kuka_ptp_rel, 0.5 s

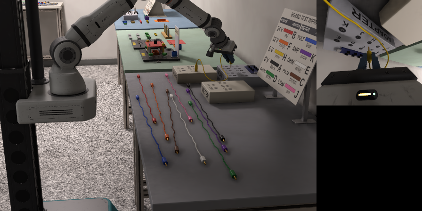R joints -12 47 78 48 26 -69, 800 235 105, 49 43 -75, -68 73 -2, 13. Torso joints 462. Base. Camera 218 -1826 590, 11 94 -32, 99 -12 -1

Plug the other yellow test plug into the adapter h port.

PTP_REL {A1 -0.14, A2 0.30, A3 0.77, A4 1.61, A5 -0.79, A6 -1.69}
GRIP(0.3)
